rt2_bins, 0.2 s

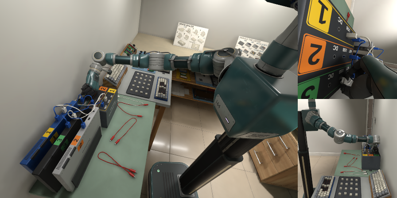R 689 -240 164, 66 32 -68, -52 85 -9, 4, tips 15 34 124, 16 61 125, 7 44 67, -10 40 59, -21 40 54. Base. Camera 440 329 716, -14 -72 -68, -99 4 16

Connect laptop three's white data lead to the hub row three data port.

0 124 126 128 127 132 108 255 128 128 128 128 128 128 128 128 128 128 129 128 128 129 127 128 128 128
